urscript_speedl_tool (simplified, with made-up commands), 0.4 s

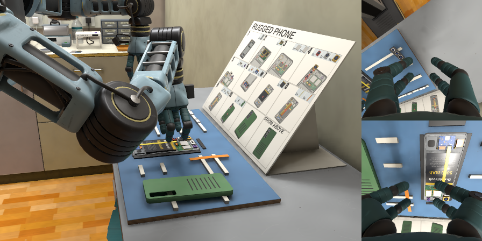R -9 329 731, 8 100 -4, -25 6 97, 42, tips 19 -29 114, 19 30 116, -19 29 115, -19 -29 114. L -120 268 1046, 0 100 0, 27 0 96, 34, tips 19 25 131, 19 -25 131, -19 -25 131, -19 25 131. Base. Camera 384, 1 36 93, 100 -2 0

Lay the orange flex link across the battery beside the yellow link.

right: speedl(in_tool([-0.138, -0.065, 0.023, -0.09, -0.18, 0.02]), a=5)
right: rq_move(212)
right: set_thumb([0.000, 0.025, -0.006])
right: set_index([0.000, -0.025, -0.007])
right: set_middle([0.000, -0.025, -0.007])
right: set_ring([0.000, 0.025, -0.007])
left: speedl(in_tool([0.000, 0.000, 0.000, 0.00, 0.00, 0.00]), a=5)
left: rq_move(177)
left: set_thumb([0.000, 0.000, 0.000])
left: set_index([0.000, 0.000, 0.000])
left: set_middle([0.000, 0.000, 0.000])
left: set_ring([0.000, 0.000, 0.000])
set_base([0.000, 0.000, 0.000])
